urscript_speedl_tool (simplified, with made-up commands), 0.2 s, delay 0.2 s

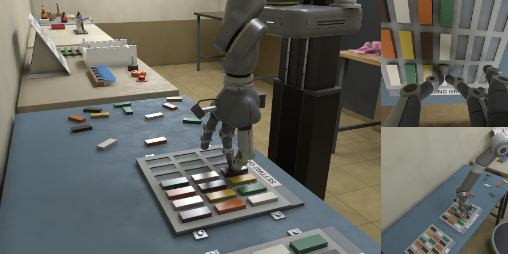R 97 374 746, 1 100 9, -36 -8 93, 1, tips 0 -13 175, 30 97 176, 0 12 178, -30 94 176. Base. Camera 419, 0 37 93, 100 0 0

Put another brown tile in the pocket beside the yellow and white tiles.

speedl(in_tool([-0.004, 0.006, 0.006, 0.23, 0.09, 0.00]), a=5)
rq_move(254)
set_thumb([0.000, 0.000, 0.000])
set_index([0.000, 0.000, 0.000])
set_middle([0.000, 0.000, 0.000])
set_ring([0.000, 0.000, 0.000])
set_base([0.000, 0.000, 0.00])
